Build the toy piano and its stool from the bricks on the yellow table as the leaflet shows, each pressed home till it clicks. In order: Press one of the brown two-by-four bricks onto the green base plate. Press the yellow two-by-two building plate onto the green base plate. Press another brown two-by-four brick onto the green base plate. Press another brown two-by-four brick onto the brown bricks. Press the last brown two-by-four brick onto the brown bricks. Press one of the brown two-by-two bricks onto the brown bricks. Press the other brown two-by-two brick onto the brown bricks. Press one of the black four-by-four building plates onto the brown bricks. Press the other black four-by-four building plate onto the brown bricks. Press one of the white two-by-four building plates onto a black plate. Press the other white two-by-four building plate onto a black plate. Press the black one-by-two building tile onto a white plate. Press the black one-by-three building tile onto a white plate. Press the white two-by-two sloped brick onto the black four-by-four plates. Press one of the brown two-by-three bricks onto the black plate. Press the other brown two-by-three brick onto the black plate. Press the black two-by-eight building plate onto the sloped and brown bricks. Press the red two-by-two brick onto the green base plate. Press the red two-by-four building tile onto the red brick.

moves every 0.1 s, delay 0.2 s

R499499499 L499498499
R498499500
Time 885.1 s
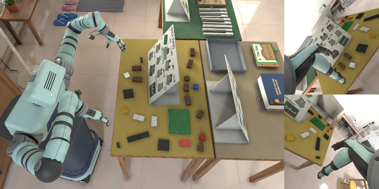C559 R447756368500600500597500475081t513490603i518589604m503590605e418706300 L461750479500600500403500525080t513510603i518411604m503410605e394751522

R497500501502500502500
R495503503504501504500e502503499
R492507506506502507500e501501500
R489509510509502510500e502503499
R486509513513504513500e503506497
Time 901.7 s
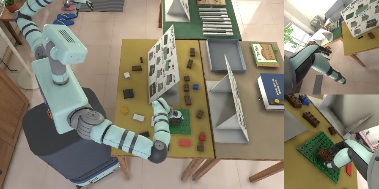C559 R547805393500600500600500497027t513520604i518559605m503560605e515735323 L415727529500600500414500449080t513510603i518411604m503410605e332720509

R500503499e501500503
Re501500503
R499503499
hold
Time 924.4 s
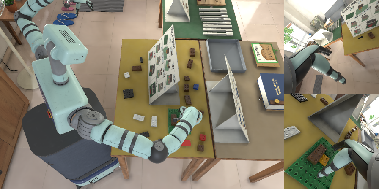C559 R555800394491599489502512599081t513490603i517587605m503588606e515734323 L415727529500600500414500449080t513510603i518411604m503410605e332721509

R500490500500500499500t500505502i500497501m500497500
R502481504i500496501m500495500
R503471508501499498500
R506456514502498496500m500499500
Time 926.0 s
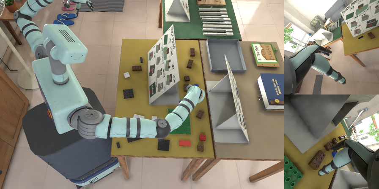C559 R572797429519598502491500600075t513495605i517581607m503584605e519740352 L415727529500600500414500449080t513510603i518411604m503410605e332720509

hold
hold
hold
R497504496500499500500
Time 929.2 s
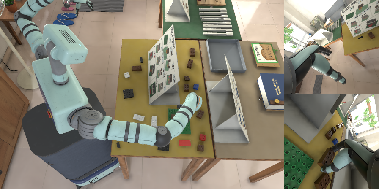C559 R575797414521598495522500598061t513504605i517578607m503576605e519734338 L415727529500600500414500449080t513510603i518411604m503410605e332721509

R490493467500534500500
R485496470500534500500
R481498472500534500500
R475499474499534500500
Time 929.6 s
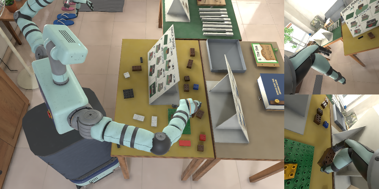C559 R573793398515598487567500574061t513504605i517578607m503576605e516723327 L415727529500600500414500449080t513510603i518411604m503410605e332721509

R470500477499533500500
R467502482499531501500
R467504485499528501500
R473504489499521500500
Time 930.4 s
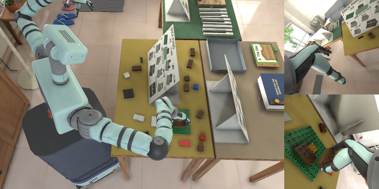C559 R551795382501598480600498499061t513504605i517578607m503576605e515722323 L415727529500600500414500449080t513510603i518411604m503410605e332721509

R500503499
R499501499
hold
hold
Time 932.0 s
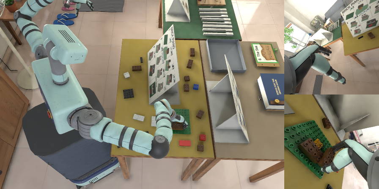C559 R550803382500598480600500497061t513504605i517579607m503576605e516725325 L415727529500600500414500449080t513510603i518411604m503410605e332720509

R500502499
R500501499
R499501499
R499502499
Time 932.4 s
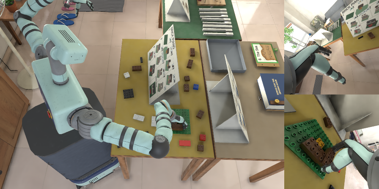C559 R550805382500598480600500497061t512504605i517579607m503576605e516726326 L415727529500600500414500449080t513510603i518411604m503410605e332720509

hold
R500501499
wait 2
Rt501519499i501492500m500492499
Rt502531495i500483500m500488498
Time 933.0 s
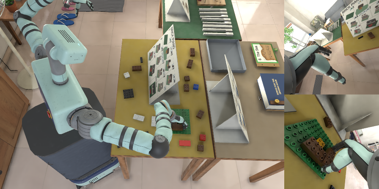C559 R550805382500598480600499497061t512504605i517579607m503576605e516726326 L415727529500600500414500449080t513510603i518411604m503410605e332720509

R500504499t502536493i500480500m500486498
R499507499t503537492i500480499m501486498
R499509499t503538492m501485498
R500511498
R501512498t504536492i500480499m500485499
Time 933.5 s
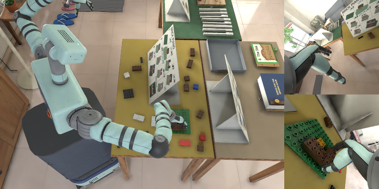C559 R550806382500598480600499497057t511506605i517575607m503576605e516727326 L414727529500600500414500449080t513510603i518411604m503410605e332720509

R500512498
hold
hold
R501513497
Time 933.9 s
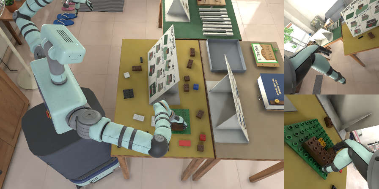C559 R550806382501598480600498496057t510506604i516576607m502576605e516728327 L414727529501600500414501449080t513510603i518411604m503410605e332720509

R501515497
hold
hold
hold
R501515497
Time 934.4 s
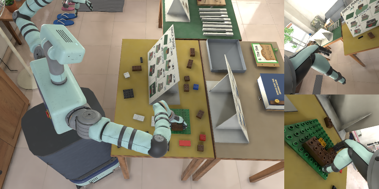C559 R550807382503598480600497497057t510506604i516576607m502576605e516728327 L414727529501600500414501449080t513510603i518411604m503410605e332720509

R501516497500500504500
R502516497500500508500
R503516497499501510500
R502517498496501505500
R500517499493500500500
R499517498498500498500
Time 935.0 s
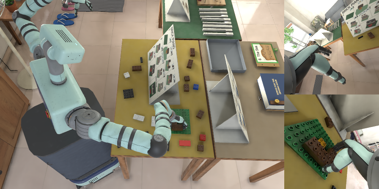C559 R550806382500598481600500497058t510506604i515576606m502576605e516728327 L413727529501600500414501449080t513510603i518411604m503410605e332720509

R498515496505500498500
R499515493508500502500
R501515492508499506500
R501515495502499505500
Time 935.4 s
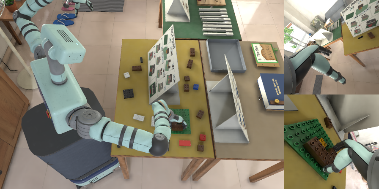C559 R550807383505598479600494496057t508506604i515576606m502577605e517729328 L414727529501600500414501449080t513510603i518411604m503410605e332720509

R501516498495500504500
hold
R501516497498500504500
hold
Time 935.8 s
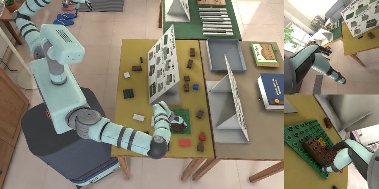C559 R550807382503598482600496497058t510506604i516577606m502577605e516728326 L413727529501600500414501449080t513510603i518411604m503410605e332720509

hold
R501508496t502519499i501490501m501492500
R501501496t499500500i500499500m500499500
R501500497t499499500i499501500m500501500
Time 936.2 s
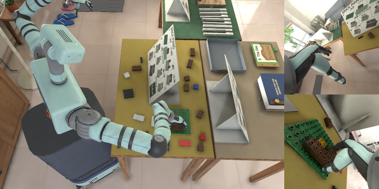C559 R550807382503598481600496497058t510506604i516577606m502577605e516728327 L414727529501600500414501449080t513510603i518411604m503410605e332720509

R500500498t499499500i499502500m499502500
Rt500500499i500503500m500503500
R499498498t500499500i500503500m500503500
R499492498t501493500i501508499m501505500e500493501
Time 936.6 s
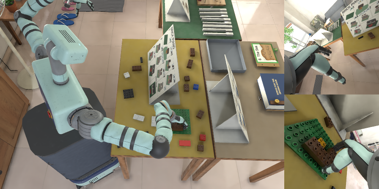C559 R550806382501598480600499497063t510503604i515578606m502578605e516727326 L415727529500600500414500449080t513510603i518411604m503410605e332720509

R499486499t502493500i502508498m501503500
R500485500499500500500t502496500i502505499m501501500
R501487500t502504500i502498500m501497500
R501492500t501507501i501494501m500495500
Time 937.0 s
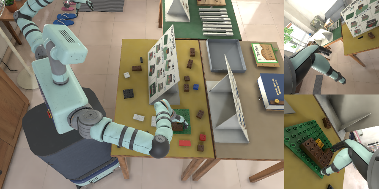C559 R550803382500598480600500497074t511497604i517586605m503582605e516725325 L415726529500600500414500449080t513510603i518411604m503410605e332720509

R500496499i500495500m500495500
Rt501506500i500496500m500495500
Ri500496500m500495500
Rt500503500i500496500m500495500
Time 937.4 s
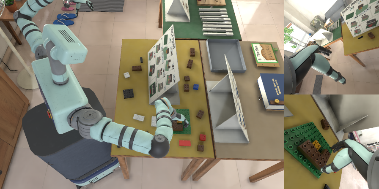C559 R550800382500598479600500497065t512503605i518581606m503578605e516723325 L415727529500600500414500449080t513510603i518411604m503410605e332720509

Rt500504500i500496500m500495500
Rt500504500i500496500m500495500
Rt500504500i500496500m500495500
R500500499t500504500i500496500m500495500
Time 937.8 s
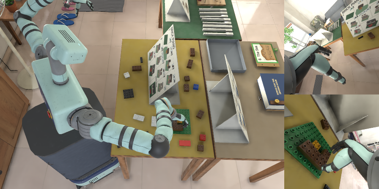C559 R550800382500598479600500497053t513508605i518576606m503572605e516723325 L415727529500600500414500449080t513510603i518411604m503410605e332720509

Rt500504500i500496500m500495500
Ri500496500m500495500
Rt500503500i500496500m500495500
Rt500504500i500496500m500495500
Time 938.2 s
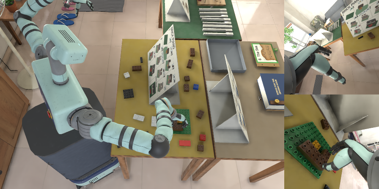C559 R551800382500598479600500497045t513512605i518572606m503567605e516723325 L415727529500600500414500449080t513510603i518411604m503410605e332720509

Ri500496500m500495500
R499500499t500504500i500495500m500495500
Rt500504500i500495500m500495500
Rt500504500i500494500m500495500
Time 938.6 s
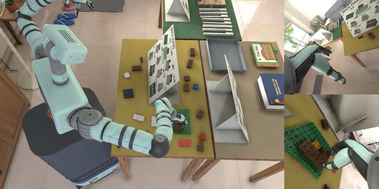C559 R551800382500598479600500497034t513516605i518567606m503560605e516723325 L415727529500600500414500449080t513510603i518411604m503410605e332720509

Rt500504500i500494500m500495500
Rt500504500i500494500m500495500
Rt500505500i500494500m500495500
R499500499t500505500i500494500m500495500
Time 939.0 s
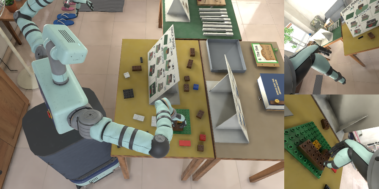C559 R551800382500598479600500497025t513520605i518561606m503554605e516723325 L415727529500600500414500449080t513510603i518411604m503410605e332720509

R499501499t500505500i500494500m500495500
R500502500t500505500i500494500m500494500
R500502500t500505500i500494500m500494500
Rt500505500i500494500m500495500
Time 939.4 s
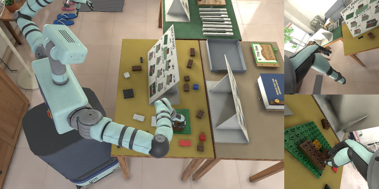C559 R550801382500598479600500497012t513526605i517553606m503548606e516723325 L415727529500600500414500449080t513510603i518411604m503410605e332720509

R499500499t500505500i500499500
Rt500505500
Rt500506500i500500499
Rt500503499i500495499m500498499
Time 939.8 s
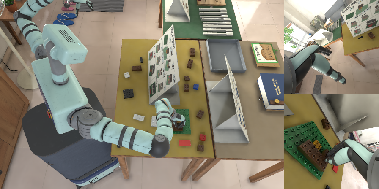C559 R551801382500598479600499497002t513531605i517549606m503542606e516724326 L415727529500600500414500449080t513510603i518411604m503410605e332720509

Rt501513494i500488496m500495497
Rt503523487i499480492m501491495
Rt504529481i498478488m501489493
Rt503521488i498483491m500493496
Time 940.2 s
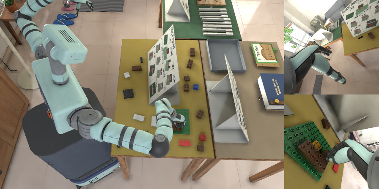C559 R551801382500598479600499497000t513537604i518546605m503541605e516724326 L415727529500600500414500449080t513510603i518411604m503410605e332720509

Rt501511494i499489495m499496498
R500499499t500503498i499495498m499499500
R501499499t498495500i499500500m498503501
R501499500i501501500
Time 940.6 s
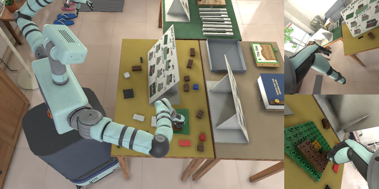C559 R551802382500598479600500497000t514540602i518545605m505538603e516724326 L415727529500600500414500449080t513510603i518411604m503410605e332720509

R499499501t499496500m499503501
R498499501
R497499500t499498501i500499500m500500501
R496499498t499502500i499497499m500498500
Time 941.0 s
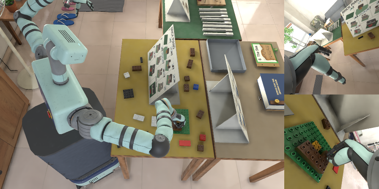C559 R551802382500598479600500497000t513536602i519546605m503540604e516724326 L415727529500600500414500449080t513510603i518411604m503410605e332720509

R497499497t500503500
R499499497i499497499
R501499496t499500500i500499500m501500500
R502498497
